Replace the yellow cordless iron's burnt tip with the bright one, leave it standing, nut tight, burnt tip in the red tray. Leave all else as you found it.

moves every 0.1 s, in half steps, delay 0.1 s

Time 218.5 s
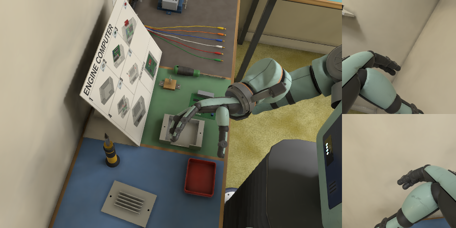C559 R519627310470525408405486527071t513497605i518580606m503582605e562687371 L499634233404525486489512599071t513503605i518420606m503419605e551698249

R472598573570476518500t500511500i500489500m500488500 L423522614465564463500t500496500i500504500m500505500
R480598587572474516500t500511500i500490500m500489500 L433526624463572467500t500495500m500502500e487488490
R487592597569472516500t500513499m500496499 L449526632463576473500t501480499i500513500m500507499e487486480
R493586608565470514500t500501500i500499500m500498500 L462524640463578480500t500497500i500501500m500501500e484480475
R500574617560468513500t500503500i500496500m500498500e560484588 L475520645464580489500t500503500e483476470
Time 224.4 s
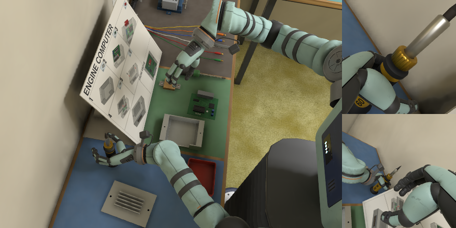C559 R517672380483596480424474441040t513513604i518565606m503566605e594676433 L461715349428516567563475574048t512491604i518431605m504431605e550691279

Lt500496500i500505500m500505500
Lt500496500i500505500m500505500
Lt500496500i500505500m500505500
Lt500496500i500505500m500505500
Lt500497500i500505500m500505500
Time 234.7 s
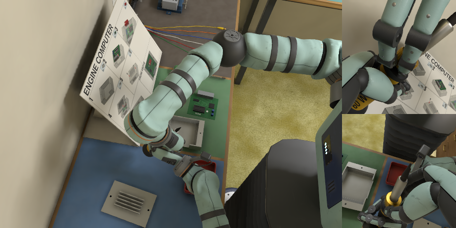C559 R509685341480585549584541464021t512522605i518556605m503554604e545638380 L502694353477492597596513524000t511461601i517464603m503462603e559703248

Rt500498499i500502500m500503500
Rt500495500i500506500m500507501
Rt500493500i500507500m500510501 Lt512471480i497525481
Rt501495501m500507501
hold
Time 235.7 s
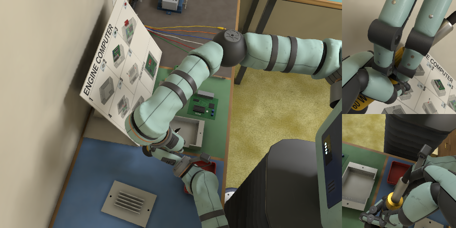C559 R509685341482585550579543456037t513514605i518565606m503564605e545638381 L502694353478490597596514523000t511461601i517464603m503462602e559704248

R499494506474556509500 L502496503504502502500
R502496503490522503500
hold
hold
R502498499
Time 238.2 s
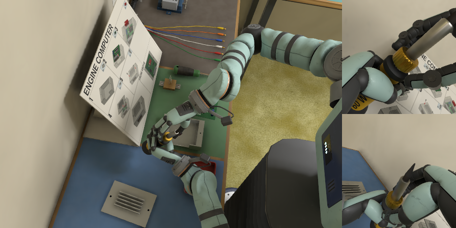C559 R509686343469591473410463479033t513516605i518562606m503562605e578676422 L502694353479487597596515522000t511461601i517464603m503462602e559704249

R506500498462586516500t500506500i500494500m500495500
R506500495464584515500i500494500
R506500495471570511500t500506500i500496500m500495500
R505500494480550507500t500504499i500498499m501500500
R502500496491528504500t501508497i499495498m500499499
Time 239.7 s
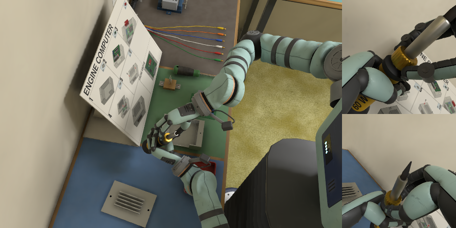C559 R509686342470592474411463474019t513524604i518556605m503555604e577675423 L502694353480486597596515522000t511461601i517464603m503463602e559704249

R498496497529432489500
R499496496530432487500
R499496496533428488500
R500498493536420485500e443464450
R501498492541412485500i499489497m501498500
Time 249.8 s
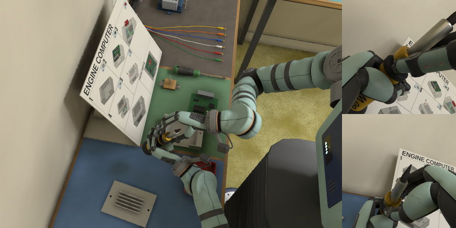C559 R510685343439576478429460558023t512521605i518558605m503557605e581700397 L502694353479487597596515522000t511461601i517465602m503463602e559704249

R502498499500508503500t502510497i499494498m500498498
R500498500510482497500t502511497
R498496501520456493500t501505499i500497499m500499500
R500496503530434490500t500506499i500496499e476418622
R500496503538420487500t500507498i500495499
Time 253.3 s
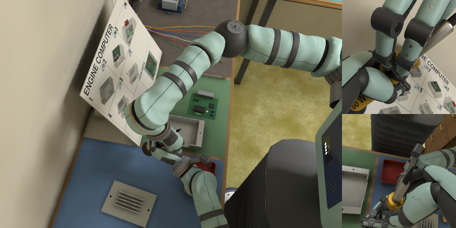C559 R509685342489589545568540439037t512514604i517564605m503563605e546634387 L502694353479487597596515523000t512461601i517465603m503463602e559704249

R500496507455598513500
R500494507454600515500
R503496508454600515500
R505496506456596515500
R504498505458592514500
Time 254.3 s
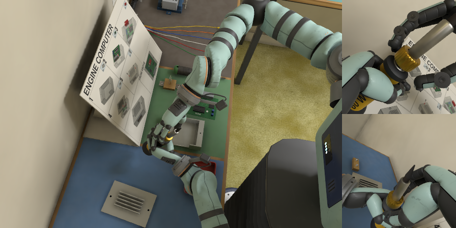C559 R510685343485596478424475440037t512514604i517564605m503565606e573650429 L502694353480487597596515522000t512461601i517465603m503463602e559704249

R506498501470566510500t500501500
R504500499468574511500t500503500i500497500m500498500
R505500496464584512500t501507499i500495499m500497500
R505498496462588513500t500503500i500497500m500497500
R506500495464586515500t500504500i500496500m500495500
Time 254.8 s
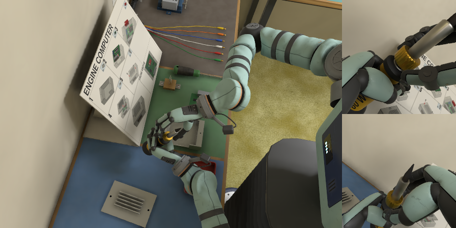C559 R510685343458585469409459510030t513518604i517561605m503561605e577676421 L502694353479487597596515522000t512461601i517465603m503463602e559704249

R506500495470574513500m500495500
R505500494478558507500t500503500i500496500
R504500495488534504500t500499500i501500500m501500500
Rt501505499i500497499m500500499
R500498500509486498500t501510497i500494498m500498499e488478534
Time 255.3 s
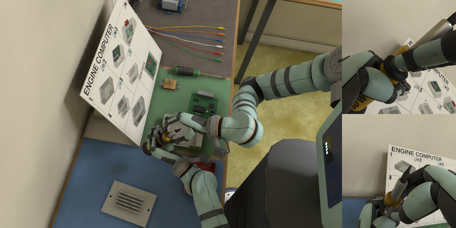C559 R510685342435574480437463569022t512521604i518557605m503556605e581701393 L502694353479487597596515522000t512461601i517465603m503463602e559704249

R498496501518462494500t501512497i499492498m500497499
R500496503526442491500
R498496501533428491500t501511497i500492498m500497499e483390625
R500496500536420488500
R500496500536420485500
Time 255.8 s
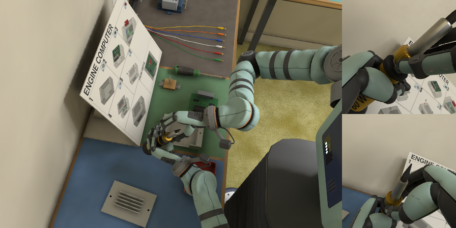C559 R510685342448581472416457532019t513523604i517556605m503555604e577685413 L502694353480487597596515522000t512461601i517465603m503463602e559704249

R499494498533422488500i499491498
R498494497532426489500
R499494498527434490500
R500496497526442491500
R499496496524446492500
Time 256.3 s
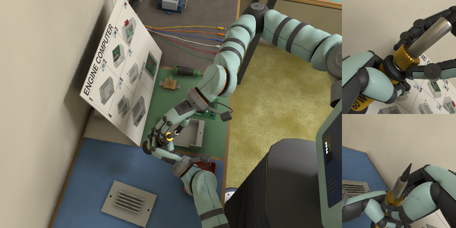C559 R510685343478594474415468457019t513524603i517557605m503555604e575655429 L502694353479486597596515523000t512461601i517465603m503463602e559704249

R499496496521448492500
R499496496524448492500t501508499i500492498m501497500
R499496496527442493500
R501498494532428489500t501509498i500491498
R504498492538416487500t501511497m500497499
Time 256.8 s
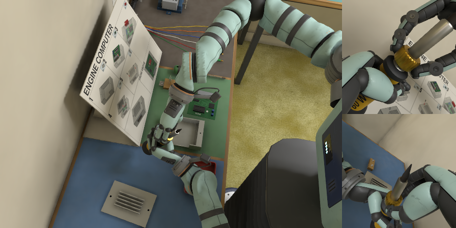C559 R509685343495599490448489415019t513524604i517556605m503555605e567641425 L502694353479486597596515523000t512461601i517465603m503463602e559704249

R503498490540410487500
R504500489542406486500
R506500491542406486500
R507500492543408488500
R508500494542410489500
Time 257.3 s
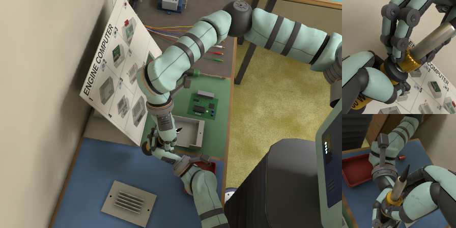C559 R509685342500596527531526408019t512523604i517556605m503555604e551636402 L502694353479486597596516523000t512461601i517465603m503463602e560704249

R509500496542414489500t501509497i500494498
R508500497536428491500t500504499i500498499m500499499
R506500498525446494500t501500500i500501500m500501500
R506498501515470496500t500499500i500502500m500502500
R504498502t500499500i500502500m500503500
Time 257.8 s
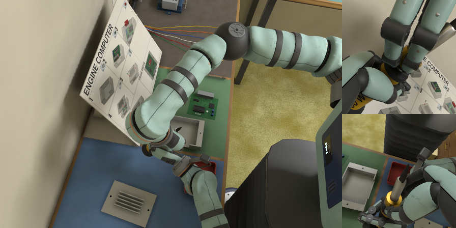C559 R509685341479584550584542465021t512522604i518556605m503554604e545631379 L502694353479486597596515523000t512461601i517465603m503463602e559704249

Rt500498500i500503500m500503500
Rt500495500i500505500m500505500
Rt500493500i500506500m500506501
Rt500495500m500506501
hold
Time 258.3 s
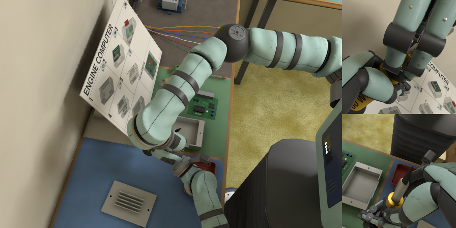C559 R509685342478583551585542469031t512517604i518562605m503560604e545631378 L502694353479487597596515523000t512461601i517465603m503463602e559704249

R503496500492516503500
R501496502482536506500
R499496506472558509500
R498496507463578510500
R499496508458590511500
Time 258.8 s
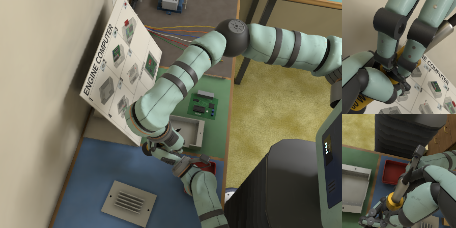C559 R509685341487588545572540443037t512515604i518564605m503564605e546632386 L502694353479487597596515522000t512461601i517465603m503463602e559704249

R500494507460592513500
R502494506458592514500
R502496506457594512500
R502498506457594512500e563520592
R504498505458590514500
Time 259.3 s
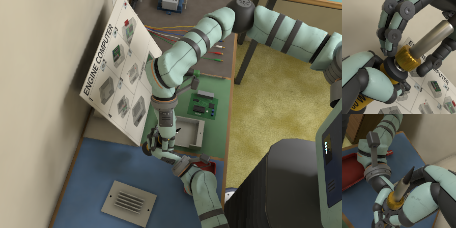C559 R509685342502599511494511401037t512515604i518564605m503564605e557639413 L502694353480487597596515522000t512461601i517465603m503463602e559704249

R505496504464580512500
R507498502469566508500
R507500500473556507500
R506498498476550508500
R504498499476550508500e521556512
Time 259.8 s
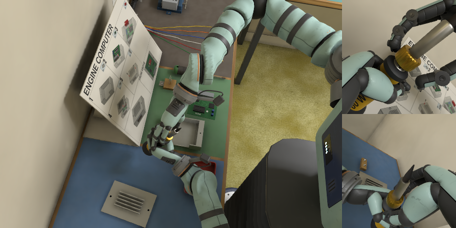C559 R510685343489598482431479431037t512515604i518564605m503564605e571642428 L502694353480487597596515522000t512461601i517465603m503463602e559704249

R504500499476552508500t501502500i500499500m500498500
R504498499474558509500t501503500m500499500
R504498499472566509500t501507500i500497500m500498500
R504500499468572511500t500500501i500501500m501500500
R505500496467576512500t500504500i500497500m500498500
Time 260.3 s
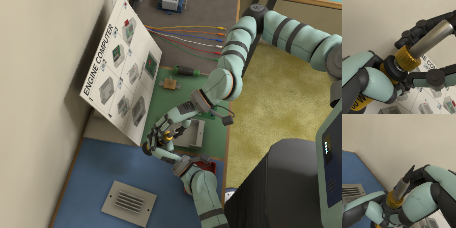C559 R510685343468590470409462483033t513518604i518563605m503563605e575661428 L502694353479487597596515522000t512461601i517465603m503463602e559704249

R506498495466578511500t499500500i500500501m500499500
R506500495466578511500t500505499i500496500m500495500
R506500495473570510500t500505500i500496500m500495500
R506500495479556508500t500504500i500494500m500495500e511574397
R504500495488534504500t500498500m500496500
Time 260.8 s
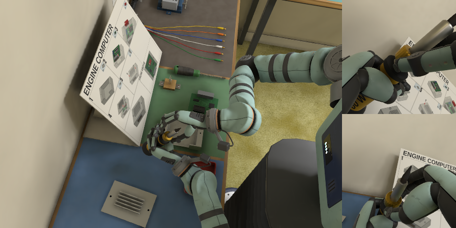C559 R510685343440576476428461557025t513521604i518560605m503559605e577693403 L502694353479487597596515523000t512461601i517465603m503463602e559704249

Rt501502500i500499500m500499500
R500500500509486498500t501508498i500498499m500499499
R500498500516462495500t501513497i500494498m500498499
R498496501524442492500t501513497i500492498e481410609
R498494501533428491500t501512497i500491498m500496499
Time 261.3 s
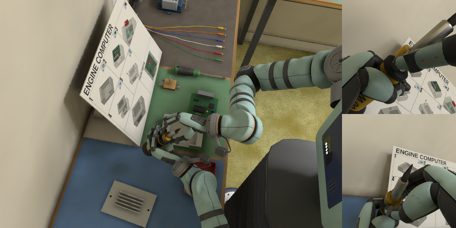C559 R510685342439576477429460558020t513523604i518557605m503555605e576693403 L502694353480487597596515522000t512461601i517465602m503463602e559704249

R498494501536422488500
R498494501535420487500e501370586
R499494498533424488500
R499494498532428489500i499491497
R499494498528434491500
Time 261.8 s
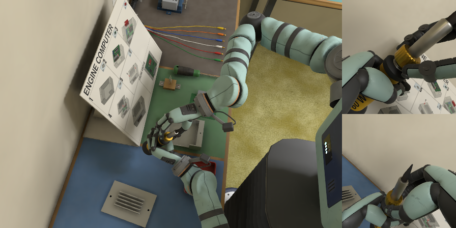C559 R510685343467590471409462485019t513524604i518557605m503555604e575661427 L502694353480486597596515522000t512461601i517465602m503463602e559704249

R500496497524440492500
R499496496521446492500
R499494496521452492500
R500496497522450493500
R499496496525446494500t500512497i500491498
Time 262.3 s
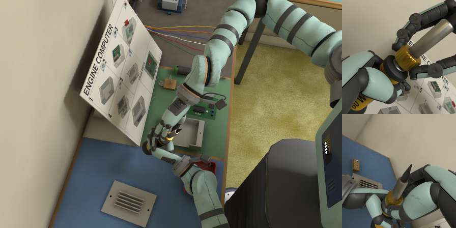C559 R509685343488597481430478432019t513524604i518557605m503555604e571639428 L502694353479486597596515523000t512461601i517465602m503463602e559704249

R501496494531434492500
R501496492536420488500
R503498490539410486500
R504498489542406486500
R506498491543404488500
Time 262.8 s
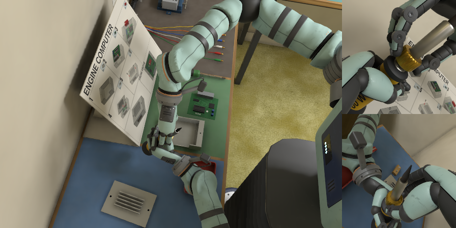C559 R509685343502600509490509401019t512524604i518557605m503555605e558635414 L502694353479486597596515523000t512461601i517465602m503463602e559704249

R507498492543404488500
R510500493543406488500
R508500494542410489500t501510497i499493498
R508500497536424491500t500505499i500497500m500499500
R507500500530442493500t500500499i500501500m500501500
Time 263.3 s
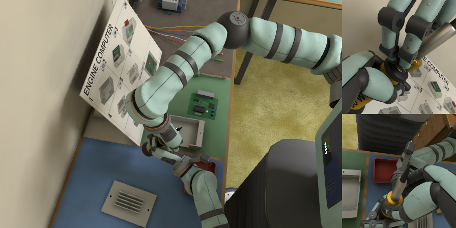C559 R509685342488589544571539441019t512523604i518556605m503554604e546631386 L502694353479486597596516523000t512461601i517465602m503463602e559704249

R506498501518468497500t500499500i500501500m500502500
Rt500499500i500502500m500503500
R504498502502498499500t500498500i500503500m500503500
Rt500496500i500505500m500505500
Rt501492500i500506500m500506500
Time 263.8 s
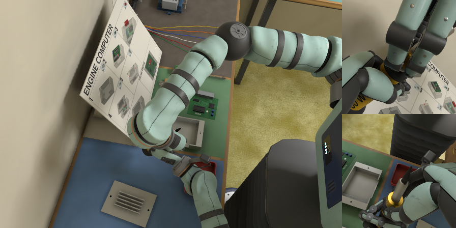C559 R510685342478583551585542469024t511521605i518558605m503557605e545629378 L502694353479487597596515523000t512461601i517465602m503463602e559704249

Rt501494500i500504500
Rt501497500m500503501
hold
R503498500492514503500
R501496502484534505500
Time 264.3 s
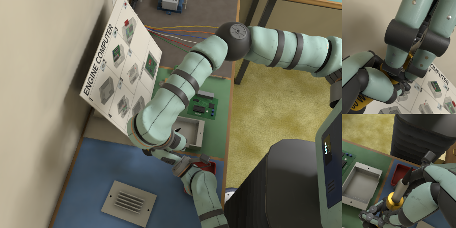C559 R510685342478583551585542469036t512514604i518564605m503564605e545629378 L502694353479487597596515523000t512460601i517465602m503463602e559704249

R500496503473556507500
R499496506466578511500e516512578
R499496508460590513500
R500494507457594512500
R500494507455596513500
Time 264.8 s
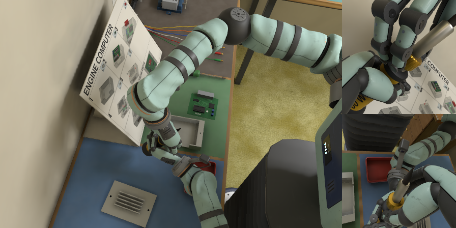C559 R509685342496594535547532418036t512515604i518564605m503564606e549632396 L502694353479487597596515522000t512460601i517465602m503463602e559704249

R502496506455596513500e559520603
R502498506457594512500
R505498506460592513500
R505498504463580510500
R506498501467564509500
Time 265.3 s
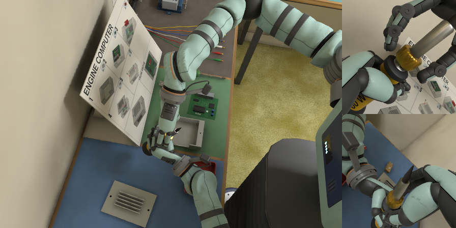C559 R509685343498600496459495409036t512515604i518564605m503564606e564635422 L502694353480487597596515522000t512460601i517465602m503463602e559704249

R506498501473552507500
R506498498479546505500
R506498498479548505500
R504498499476552508500t500501500m500499500
R504498499474558509500t500503500i500499500
